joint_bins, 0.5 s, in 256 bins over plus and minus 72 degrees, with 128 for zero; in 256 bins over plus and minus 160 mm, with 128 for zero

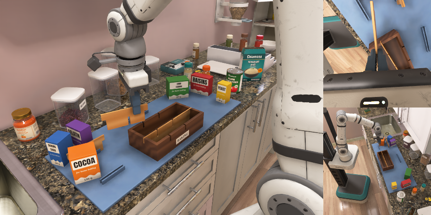R joints -22 8 118 -4 51 -65, 457 145 190, 6 -3 -100, 100 -1 6, 3. Torso joints 549. Camera -93 297 503, 81 -33 -48, -39 -92 -2

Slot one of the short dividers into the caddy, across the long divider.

147 129 134 119 113 179 0 128
